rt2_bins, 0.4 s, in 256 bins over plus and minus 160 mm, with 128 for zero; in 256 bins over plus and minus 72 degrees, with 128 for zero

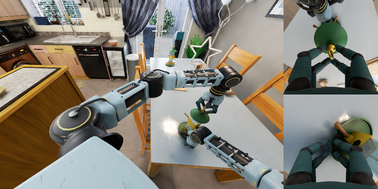R 516 46 21, 26 13 -96, 86 42 29, 12, tips 19 -14 131, 19 14 131, -19 14 131, -19 -14 131. L 599 80 262, 8 0 -100, -9 100 0, 15, tips 19 16 130, 19 -16 130, -19 -6 127, -19 5 127. Base. Head 49 43. Camera 107 62 692, 48 55 -69, 75 -66 0

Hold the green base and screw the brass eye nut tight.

0 128 128 128 128 128 128 233 128 128 128 128 128 128 128 128 128 128 128 128 122 118 128 128 128 42 254 128 128 128 128 128 128 128 128 128 128 128 128 128 128 128 128 128
